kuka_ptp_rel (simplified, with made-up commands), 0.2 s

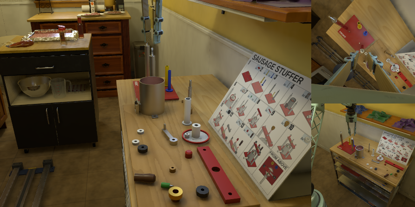R joints -15 34 87 0 59 156, 829 213 1151, 1 0 -100, 64 -77 1, 36. Torso joints 147. Base. Camera 656 -947 1378, 14 90 -41, 99 -16 -1

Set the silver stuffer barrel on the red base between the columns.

PTP_REL {A1 2.05, A2 -0.49, A3 2.42, A4 0.02, A5 -1.80, A6 -3.24}
GRIP(75.9)
